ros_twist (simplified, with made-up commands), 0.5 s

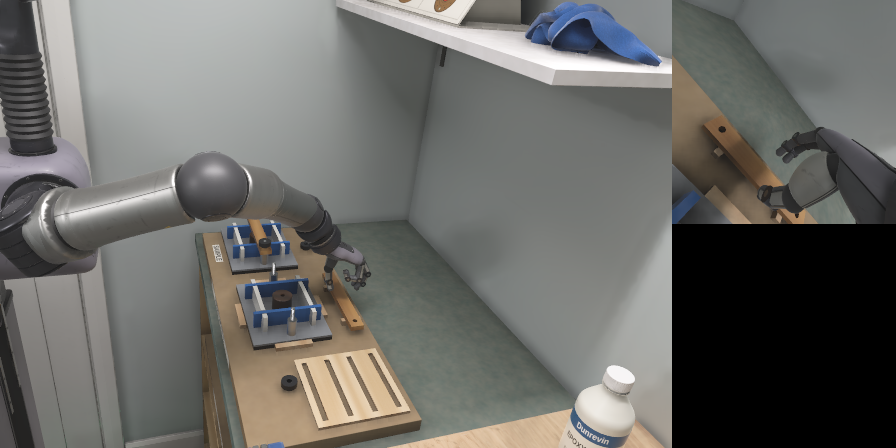R 586 -75 80, 0 0 -100, 100 0 0, 40, tips 13 13 104, 20 65 105, 5 66 105, -8 34 56. Base. Camera 236 -925 679, 31 84 -45, 95 -31 9

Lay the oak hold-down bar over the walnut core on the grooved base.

twist: {linear: {x: -0.001, y: 0.001, z: -0.051}, angular: {x: 0.01, y: 0.02, z: 0.00}}
gripper: {position: 0.031}
thumb: {thumb_x: 0.000, thumb_y: 0.009, thumb_z: 0.000}
index: {index_x: 0.000, index_y: -0.008, index_z: 0.000}
middle: {middle_x: 0.000, middle_y: -0.007, middle_z: 0.000}
ring: {ring_x: 0.000, ring_y: 0.000, ring_z: 0.000}
cmd_vel: {linear: {x: 0.000, y: 0.000}, angular: {z: 0.000}}
